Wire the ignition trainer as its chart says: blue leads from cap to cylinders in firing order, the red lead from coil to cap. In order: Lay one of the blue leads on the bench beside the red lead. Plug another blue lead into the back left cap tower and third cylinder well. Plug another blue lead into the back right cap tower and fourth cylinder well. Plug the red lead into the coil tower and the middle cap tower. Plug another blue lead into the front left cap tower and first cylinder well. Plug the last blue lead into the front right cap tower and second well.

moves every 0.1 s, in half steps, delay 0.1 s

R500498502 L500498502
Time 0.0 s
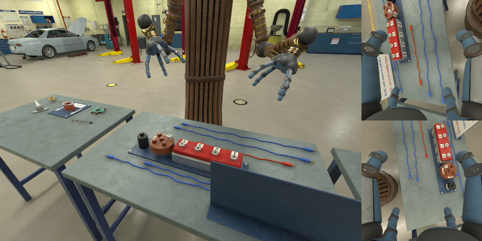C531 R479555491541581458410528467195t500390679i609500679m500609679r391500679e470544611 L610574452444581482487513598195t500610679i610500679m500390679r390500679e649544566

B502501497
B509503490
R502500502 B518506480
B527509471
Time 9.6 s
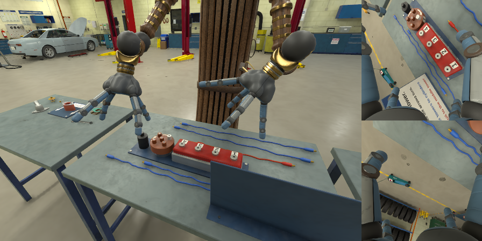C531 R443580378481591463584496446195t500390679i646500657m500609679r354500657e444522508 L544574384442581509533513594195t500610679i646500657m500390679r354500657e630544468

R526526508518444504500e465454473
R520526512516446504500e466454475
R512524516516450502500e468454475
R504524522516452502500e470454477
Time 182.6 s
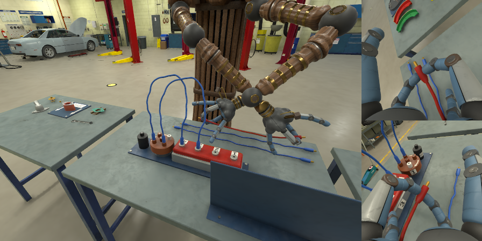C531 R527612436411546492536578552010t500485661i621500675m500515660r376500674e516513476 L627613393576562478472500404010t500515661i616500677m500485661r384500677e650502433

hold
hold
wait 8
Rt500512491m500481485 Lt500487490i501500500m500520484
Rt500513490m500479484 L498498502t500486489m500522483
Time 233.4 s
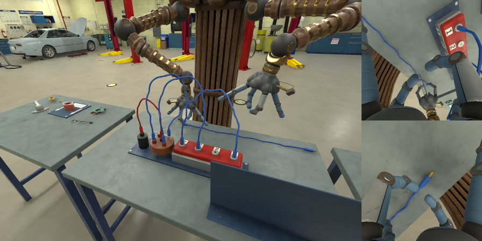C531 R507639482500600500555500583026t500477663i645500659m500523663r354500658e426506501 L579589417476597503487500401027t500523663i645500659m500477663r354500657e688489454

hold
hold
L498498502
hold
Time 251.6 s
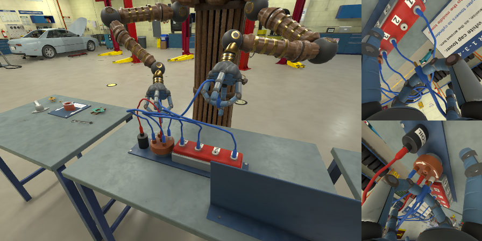C531 R470606438504569427600500505010t500486661i616500677m501515661r385500677e399490534 L535573392476577442592499461010t500515660i616500677m500485660r383500677e657530445

R502516478502500500500 L500586480500500500500
R502506484502500500500 L508594496
R502510480 L510592500
R502514474502500500500 L508586496e500534520
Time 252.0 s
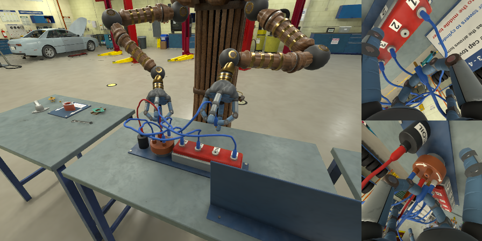C531 R470610431504570428600499505010t500486661i616500677m502515661r385500677e402494529 L534591388476578443592500461010t500515660i616500677m500485660r383500677e653537447

R503516470504500500500 L506580492e496526514
R503514472 L506570490
R502512478502500502500 L504562490
R502508486 L502550492
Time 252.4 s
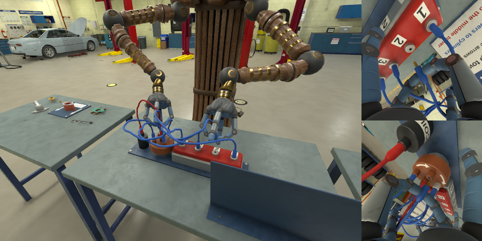C531 R471614425504571430600499505010t500486661i616500677m502515661r385500677e406495523 L535609385476578442592500461010t500515660i616500677m501485660r383500677e653544452

R502504492 L502536496
R500500496e508498488 L502520500
Re508496488
hold
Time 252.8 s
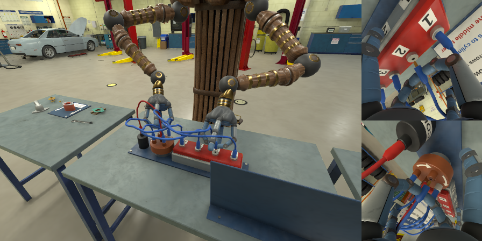C531 R471615423504571430600500505010t500486661i616500677m502515661r384500677e408495521 L535616384475578442592500461010t500515660i616500677m501485660r383500677e652548454

hold
L500498500
hold
hold
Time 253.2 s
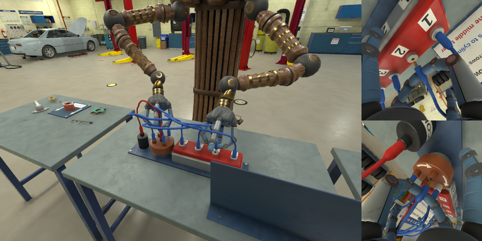C531 R471615423504571430600500505010t500486661i616500677m502515661r384500677e408495520 L535616384476578442592500461010t500515660i616500677m501485660r383500677e652547454

hold
hold
hold
hold
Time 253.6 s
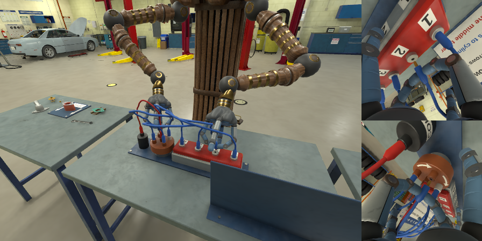C531 R471615423504571430600500505009t500486661i616500677m502515661r384500677e408495520 L535616384476578442592500461010t500515660i616500677m501485660r383500677e652547454

hold
hold
hold
hold
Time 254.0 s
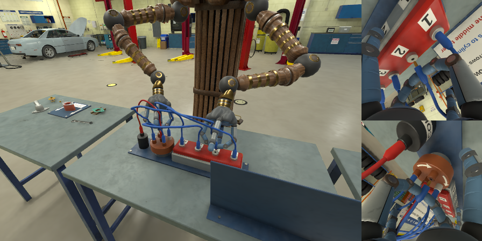C531 R471615423504571430600500505009t500486661i616500677m502515661r384500677e408495520 L535616384476578442592500461010t500515660i616500677m501485660r383500677e652547454

hold
hold
hold
hold
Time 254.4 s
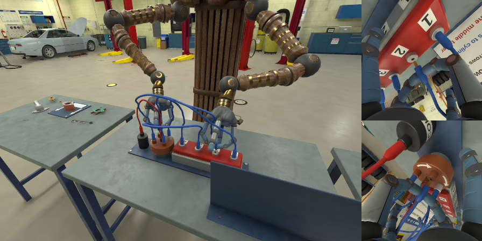C531 R471615423504571430600500505009t500486661i616500677m502515661r384500677e408495520 L535616384476578442592500461010t500515660i616500677m502485660r383500677e652547454

hold
hold
hold
hold
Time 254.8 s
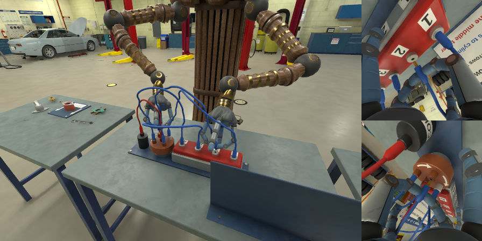C531 R471615423504571430600500505009t500486661i616500677m502515661r384500677e408495520 L535616384476578442592500461010t500515660i616500677m502485660r382500677e652547454

hold
hold
hold
hold
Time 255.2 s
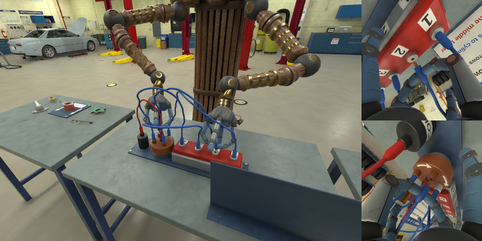C531 R471615423504571430600500505009t500486661i616500677m502515661r384500677e408495520 L535616384476578442592500461010t500515660i616500677m502485660r382500677e652547454

hold
hold
hold
hold
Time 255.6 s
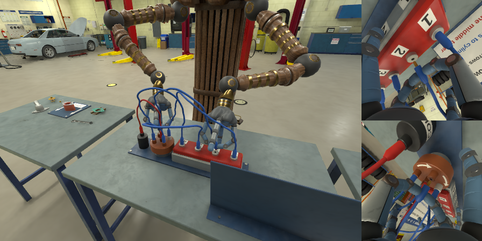C531 R471615423504571430600500505009t500486661i616500677m502515661r384500677e408495520 L535616384476578442592500461010t500515660i616500677m502485660r382500677e652547454

hold
hold
hold
hold
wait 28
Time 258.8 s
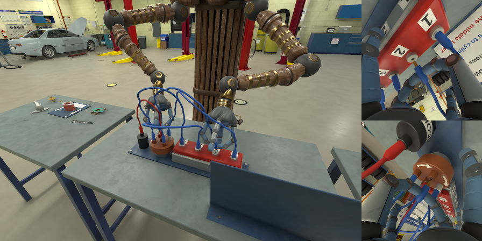C531 R471615423504571430600500505009t500486661i616500677m503515661r384500677e408495520 L535616384476578442592500461010t500515660i616500677m502485660r382500677e652547454

hold
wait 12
R502504500496502502500 L498502500500502502500
R504506498490504502500 L498506500
R504508498490504502500 L500508500
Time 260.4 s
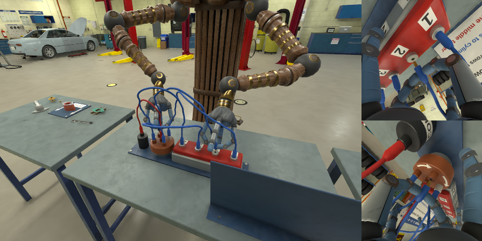C531 R471616422503570428600501504009t500486661i616500677m503515661r384500676e408496520 L535616383475578442592500460010t500515660i616500677m502485660r382500677e652547454

R502508500494502502500 L498508502
R502508502496500502500 L500508502
R502508504 L502508504500500502500
R502506504 L504506508
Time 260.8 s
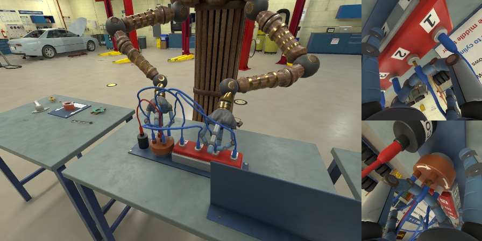C531 R471618422501566425600502503009t500486661i616500677m503515661r383500676e407503523 L535618383474578442592501460010t500515660i616500677m502485660r382500677e652548454

R502506506 L504504510
L504504510
R502504506 L504504510
hold
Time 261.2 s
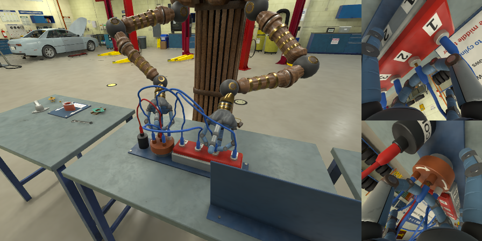C531 R471618422501566425600502503009t500486661i616500677m503515661r383500676e407504523 L535619384474577442592501460010t500515660i616500677m500485660r382500677e653549456

L500500508
hold
hold
hold
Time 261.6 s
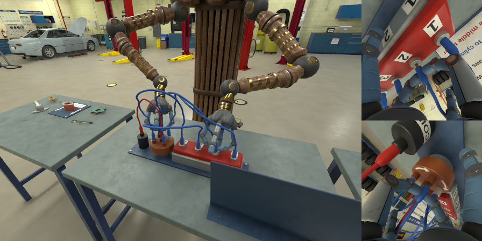C531 R471619422501566425600502503009t500486661i616500677m503515661r383500676e407505524 L536620384474577442592501460010t500515661i616500677m499485661r382500677e653550456

hold
R502502504 L500502508
R502506506t500517486m497473477 L500506508t500483487m501526478
R502512506m497472476 L500512508t500483486m501527477
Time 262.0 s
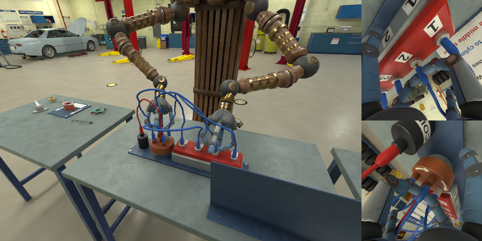C531 R471619422501566425600502503010t500486661i616500677m503515661r382500676e407505524 L536620385474577442592501460010t500515661i616500677m498485660r382500677e653550456

R502516504t500518485m497472475 L498514508t500482485m502527476
R502520504 L498516508
R502522504 L498522508m502527476
R504524504 L498526506
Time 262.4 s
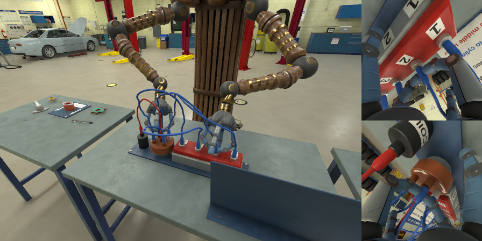C531 R471621423501566425600502503009t500486661i616500677m499514660r382500675e407507524 L536622385474577442592501460010t500515661i616500677m497486660r382500677e653551457

R504522502 L498522506
R504522502 L498522506
hold
hold
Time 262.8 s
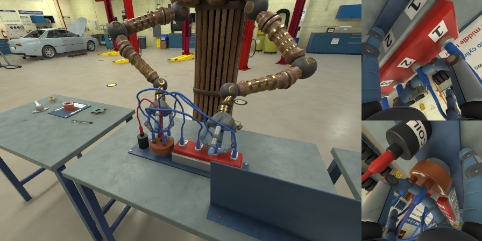C531 R471622423501566425600502503009t500485661i616500677m496514659r383500676e408509524 L536623385474577442592501460010t500515661i616500677m495486659r382500677e652552457

hold
Rm504474478
L498518506502500500500
R504512502 L498512506
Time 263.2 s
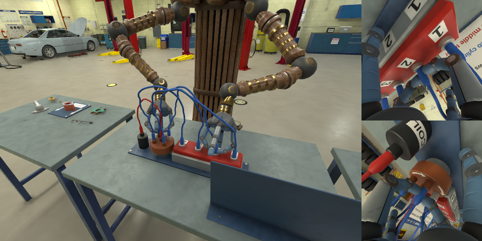C531 R471622423501566425600502503009t500485661i616500677m496514659r383500676e408509524 L536623385474577442592501460009t500515661i616500677m495486659r382500677e652552457

R504504502 L498502506
R504498502e504492490 L498496506
R504494502 L498494506
R504494502 L498492506
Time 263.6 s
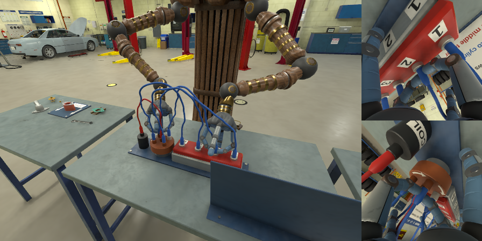C531 R471622423501566425600502503009t500485661i616500677m497514659r384500676e408507524 L536623385474577442592501460009t500515661i616500677m495486660r383500677e653552457

hold
hold
hold
hold
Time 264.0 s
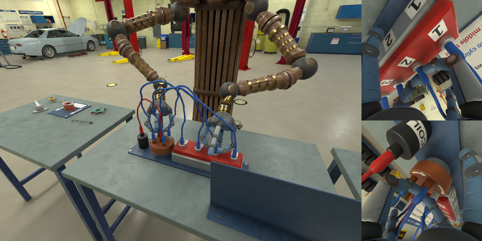C531 R471622423501566425600502503009t500485661i616500677m497514660r384500677e408507524 L536623385474577442592501460010t500516662i616500677m496486660r383500677e653552457

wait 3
Rt500517486i503500499m503476480r497500499 Lt500483485i502500499m504524479r497500498
Rt500507493i514500493m503488490r487500493 L500496504t500492492i514500492m503512490r487500492
Rt500496499i524500486m503503500r475500485 Lt500503499i522500487m503497500r479500487
Rt500492501i522500486m503509503 Lt500507501m503491503r483500490
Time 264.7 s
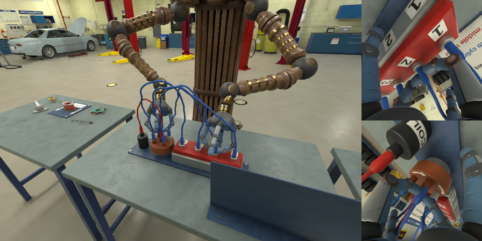C531 R471622423501566425600502503010t500485661i620500675m497514660r381500675e407507524 L536623385474577442592501460010t500516662i619500676m496486660r380500675e653551457

Rt500493502i518500486m502510504r481500487 Lt500507501i516500489m504490503r481500486
Rt500494502i507500494m501509503r485500487 L500498502t500506502i512500491m503491503r483500485
Rt500499501i505500496m500503501r488500489 Lt500502501m501497501r484500486
Ri505500496r492500492 Lr489500489
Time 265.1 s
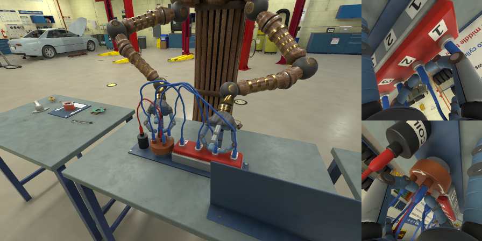C531 R471622423501566425600502503026t500477663i640500662m500523663r355500658e408507524 L536622385473577442592501460026t500523663i642500661m500477663r357500660e653551457

Rm500499500r494500493 Lt500499500
Ri503500497r497500497 Li502500498r498499498
R498498504 L502498500r499499499
Rr499501499 Lr500499500
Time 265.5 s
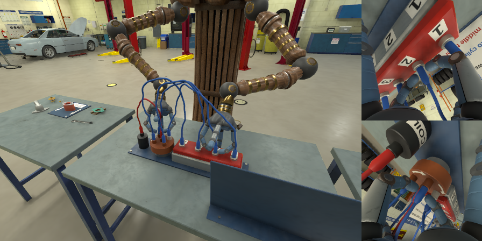C531 R471622423501566425600502503026t500477663i644500659m500523663r349500652e408507524 L536623385473577442592501460027t500523663i644500659m500477663r349500652e653551457

R498494516i503500497r501501501 L504496510r502500502
R499486534i504500496r503501503 L510488526r503500503
R497480560r504500504 L523482548i503500497r504500504
R496478590502500500500r504500503e465502565 L541478569r504500504e546496525
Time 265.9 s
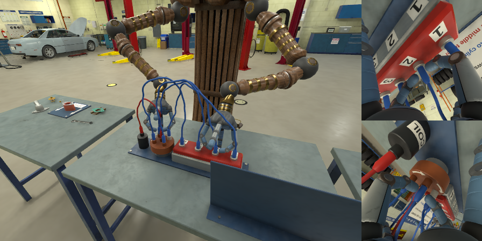C531 R471620426501566425600502503026t500477663i643500660m500523663r350500653e406506526 L537622387473577442592501460027t500523663i644500660m500477663r350500653e654551458

R494482610504500500500t500494500m500505500r503500503e458512587 L554478587t500505500m500495500
R494488622506500500500t500489500m500511500e464502581 L562482601t500511500m500489500r502500503
R494496626510500500500t500487505m500516508e473486563 L562490609498500500500t500513505m500484508
R494500626512500500500t500488508e477478556 L558498613496500500500t500513508
